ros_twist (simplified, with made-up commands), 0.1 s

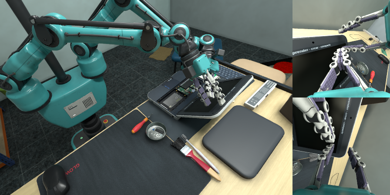R 715 343 192, 65 1 -76, 76 1 65, 49. L 682 382 168, 62 -71 -33, -47 -67 57, 0. Camera 876 -50 620, -58 40 -71, 65 75 -11

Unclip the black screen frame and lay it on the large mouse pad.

right_twist: {linear: {x: 0.031, y: -0.002, z: -0.021}, angular: {x: 0.00, y: 0.00, z: 0.00}}
right_gripper: {position: 0.045}
left_twist: {linear: {x: 0.021, y: -0.005, z: -0.016}, angular: {x: 0.00, y: 0.00, z: 0.00}}
left_gripper: {position: 0.000}
